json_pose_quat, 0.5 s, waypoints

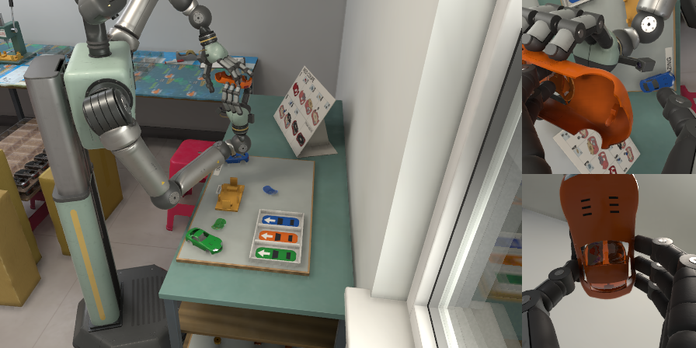R 481 -29 436, -3 -3 100, -70 -71 -4, 52, tips 0 -38 144, 23 31 146, 0 32 146, -23 32 146. L 442 21 418, 28 -26 -92, -72 58 -38, 107, tips 0 61 145, 23 -62 145, 0 -63 145, -23 -102 129. Base. Camera 223 -1397 995, 20 81 -55, 97 -23 2
{"right": {"position": [0.481, -0.029, 0.436], "rotation": [0.381, -0.010, -0.018, 0.924], "gripper": 0.052, "thumb": [0.000, -0.038, 0.144], "index": [0.023, 0.031, 0.146], "middle": [0.000, 0.032, 0.146], "ring": [-0.023, 0.032, 0.146]}, "left": {"position": [0.442, 0.021, 0.418], "rotation": [0.073, -0.419, 0.887, -0.181], "gripper": 0.107, "thumb": [0.000, 0.061, 0.145], "index": [0.023, -0.062, 0.145], "middle": [0.000, -0.063, 0.145], "ring": [-0.023, -0.102, 0.129]}, "base": [0.000, 0.000, 0.000]}

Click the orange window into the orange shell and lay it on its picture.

{"right": {"position": [0.479, -0.028, 0.442], "rotation": [0.381, -0.011, -0.021, 0.924], "gripper": 0.038, "thumb": [0.000, -0.003, 0.133], "index": [0.023, 0.012, 0.142], "middle": [0.000, 0.012, 0.142], "ring": [-0.023, 0.012, 0.142]}, "left": {"position": [0.441, 0.021, 0.407], "rotation": [0.069, -0.420, 0.889, -0.168], "gripper": 0.092, "thumb": [0.000, 0.062, 0.145], "index": [0.023, -0.057, 0.148], "middle": [0.000, -0.054, 0.147], "ring": [-0.023, -0.101, 0.130]}}
